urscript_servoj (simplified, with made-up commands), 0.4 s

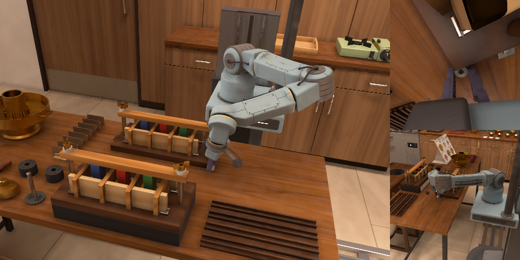R joints -49 82 -75 115 61 77 20, 511 -17 14, -4 -15 -99, -97 25 0, 21. Torso joints 590. Base. Camera 1417 124 704, -84 -19 -51, -24 97 5
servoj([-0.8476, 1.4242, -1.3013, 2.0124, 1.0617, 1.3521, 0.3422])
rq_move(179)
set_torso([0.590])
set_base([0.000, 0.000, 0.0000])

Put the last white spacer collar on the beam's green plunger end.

servoj([-0.8617, 1.3556, -1.3639, 2.0304, 0.9636, 1.3870, 0.3371])
rq_move(212)
set_base([0.000, 0.000, 0.0001])
